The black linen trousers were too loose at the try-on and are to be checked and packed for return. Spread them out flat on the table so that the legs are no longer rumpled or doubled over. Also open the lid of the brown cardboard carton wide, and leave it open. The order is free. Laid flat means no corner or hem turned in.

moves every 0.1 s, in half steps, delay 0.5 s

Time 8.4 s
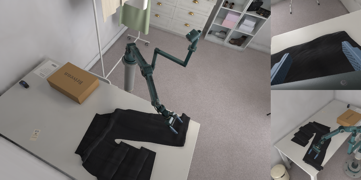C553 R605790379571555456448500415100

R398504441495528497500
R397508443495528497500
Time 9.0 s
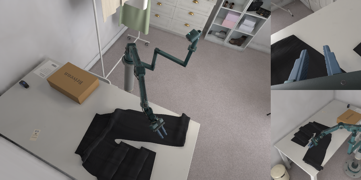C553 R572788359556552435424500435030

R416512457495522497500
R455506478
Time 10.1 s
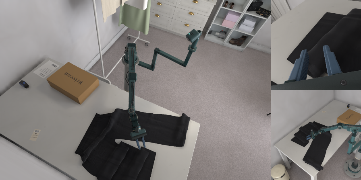C553 R533793339532545417407500464030

R503554499
R501534498
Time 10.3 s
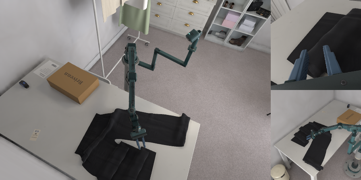C553 R533793339532545416406500465030

R500518500
hold
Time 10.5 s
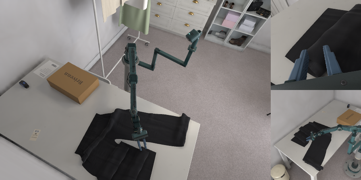C553 R536800338530545416407497465036

R512514507503498499500
R527514510504496500500
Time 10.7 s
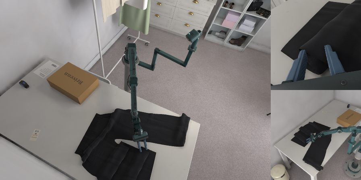C553 R537807338530545416407496465036

R539514512504494500500
R543514514504492500500
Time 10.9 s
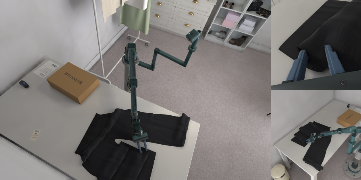C553 R537809337530544415407495465036

R544514515503492499500
R544514515503492499500
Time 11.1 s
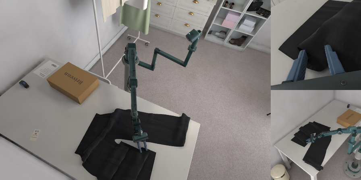C553 R537809337530544415407495465036

R532514513
hold
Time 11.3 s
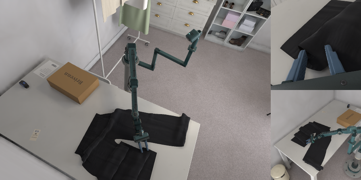C553 R540809338531544416407495463036

hold
hold
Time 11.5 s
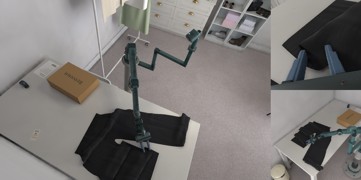C553 R544809339533544416408495461036

hold
hold
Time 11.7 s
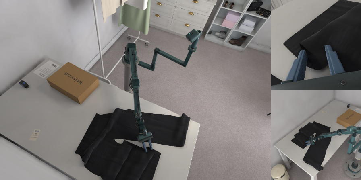C553 R548809339535543417409494459036

hold
R505516507504496502500
R506516510503492506500
R511516513503488506500
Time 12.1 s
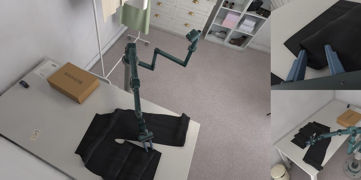C553 R549809339535543417409494459036

R516516517504486502500
R518516521504484500500
R522516523504482500500
R523516524504482500500
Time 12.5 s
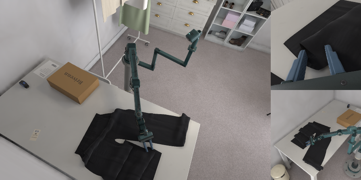C553 R549809339535543417409494458036

R522516523504484500500
R513516518
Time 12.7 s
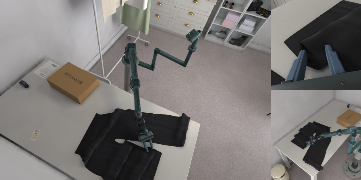C553 R550809340537544418411491455036

hold
hold
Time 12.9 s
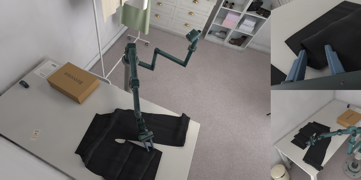C553 R552809341541543420414491451036

R502516508
hold
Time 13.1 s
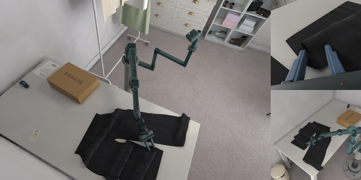C553 R554809343546543422417490445036

R504516509506496501500
R518516512
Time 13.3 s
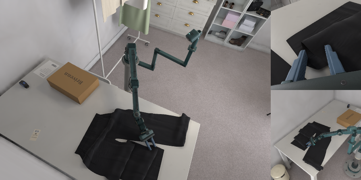C553 R555809344548543424419490443036

R532516517504494500500
R541516520504492500500
R540516519504492500500
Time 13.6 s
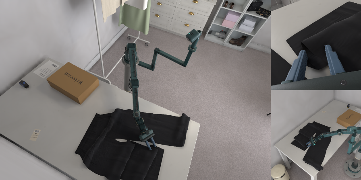C553 R555809344549543424419490443036

R545516522504492500500
R547516523506492501500
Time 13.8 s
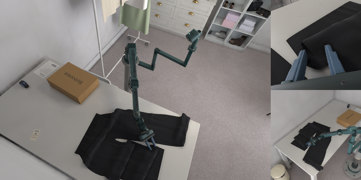C553 R556809344549544425419490442036

R547516523506492501500
R549516524504490500500
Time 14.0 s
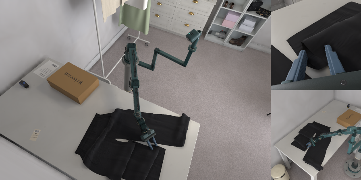C553 R559809345551543425420490440036

R548516525504490500500
R543516525504492500500
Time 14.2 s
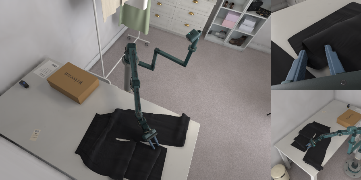C553 R563809346552543427422490439036

R543516525506492501500
R541514524506492501500
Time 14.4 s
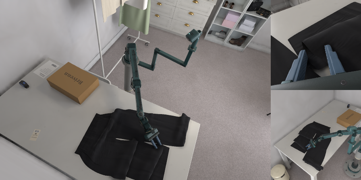C553 R567809347553544428423490437036

R528500520
R512482516
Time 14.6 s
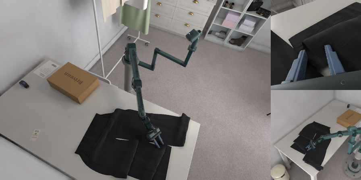C553 R572809349556543430425490434036

R495462513
R484444512500502500500
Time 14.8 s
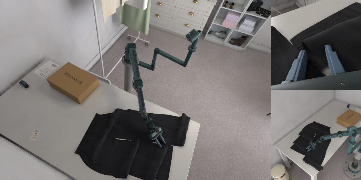C553 R577809351558543431427490433036

R476440515500504500478
R456444515504508502500
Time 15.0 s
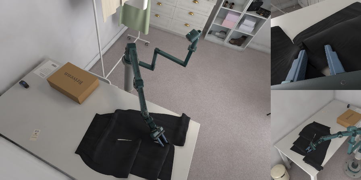C553 R580809353559544432428491431036

R425448512506514506500
R402460509507518508500
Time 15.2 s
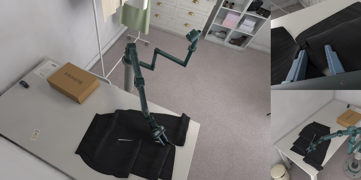C553 R581807354559545433429492431036

R391474505508522511500
R385486502510522512500
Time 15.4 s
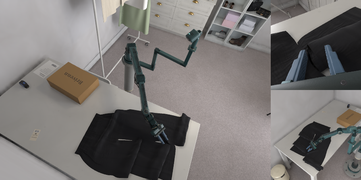C553 R579800356559545433428491431036

R384488504510524510500
R384490506510524510500
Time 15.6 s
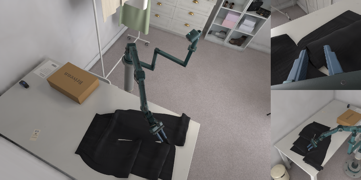C553 R573795357556546431425492434021

R388490506510524510500
R385492507511524508500
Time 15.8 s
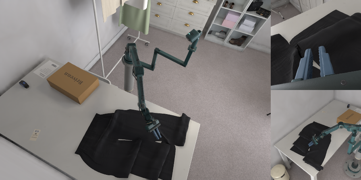C553 R562791358549550429421491439014

R384494508510524507500
R386494509510524507500
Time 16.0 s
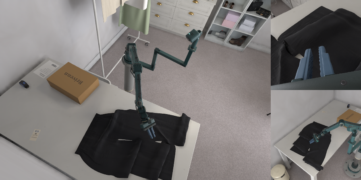C553 R553790358543553427418490444014

R384496513511526508500
R387500512511526508500
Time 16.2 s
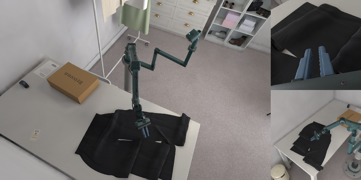C553 R538788359533558425413488453014

R384502513510526507500
R386502514511526506500
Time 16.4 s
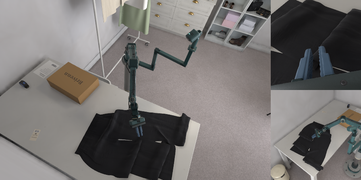C553 R525787360524562425409488460014

R387506517511526506500
R387508517511526506500
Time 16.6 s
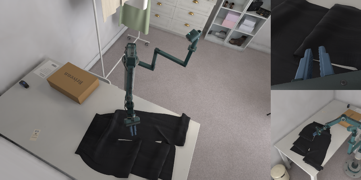C553 R513787361516565426406486468014

R386510518511528506500
R388512519511528506500
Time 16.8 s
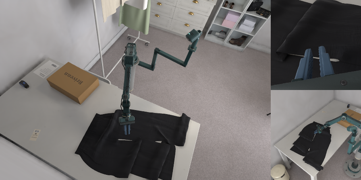C553 R501787363507569427404485477014

R385514520512528504500
R388514522510526503500
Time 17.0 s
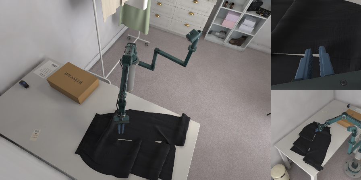C553 R488787364498571430402484485014

R387514524510528503500
R387516524512528504500
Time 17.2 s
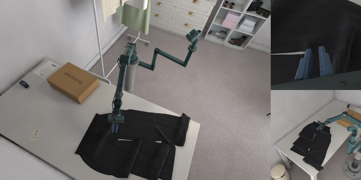C553 R476788366490574433402482494014

R393516522510526503500
R427512518505518503500
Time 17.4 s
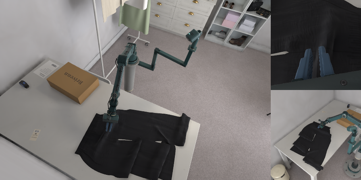C553 R464790368482576438402480504014

R471504507
R498500499502502501500
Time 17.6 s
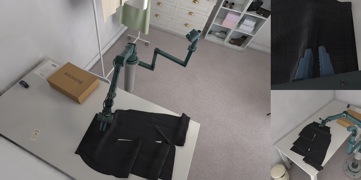C553 R452791371476578443403479513014

hold
hold
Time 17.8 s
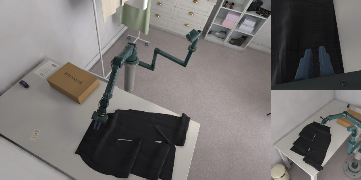C553 R440793373469580449405478522014

R500500500
hold
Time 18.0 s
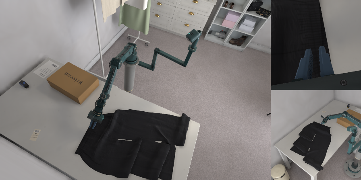C553 R434794375466581452406477527014

R500512500
R500540500
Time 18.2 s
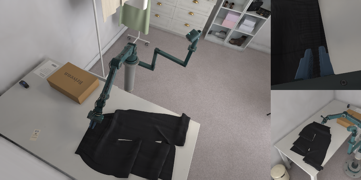C553 R433794375466581452407476527014

R500564500
R500570500
R501558498
R502544501
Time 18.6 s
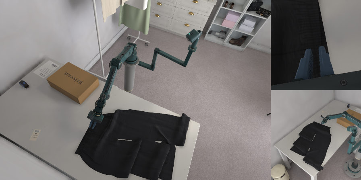C553 R434794375466581453407476527014

R490526502497500501500
R460512508496504503500
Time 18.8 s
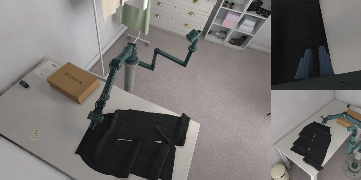C553 R433797375466581452407476527014

R433512514498506504500
R423512518498506504500
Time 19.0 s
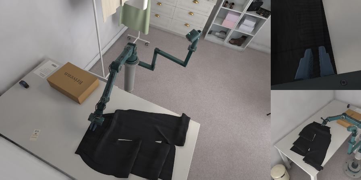C553 R433805375466581453407476527014

R423512518498506504500
R420512518497508505500
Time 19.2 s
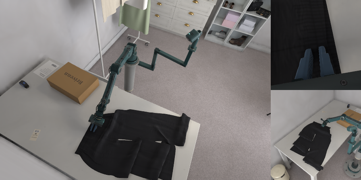C553 R434810375466581452407476527013

R418512522497510505500
R419512525495510504500
